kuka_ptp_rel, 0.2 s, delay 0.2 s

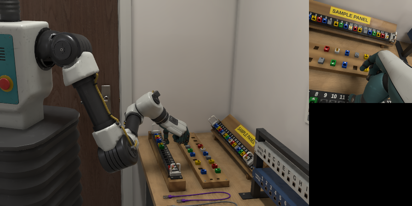R joints -10 27 114 -11 -83 96, 380 -430 110, 34 6 -94, 17 -99 0, 38, tips 15 10 124, 15 84 126, 6 44 74, -10 40 66, -21 39 60. Torso joints 444. Base. Camera -984 -703 677, 93 25 -28, 26 -97 1

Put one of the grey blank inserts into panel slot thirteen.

PTP_REL {A1 -0.90, A2 0.54, A3 0.90, A4 0.18, A5 -0.02, A6 0.70}
GRIP(38.7)
SET_base({forward 1.2, left 0.0, turn_left 0.08})
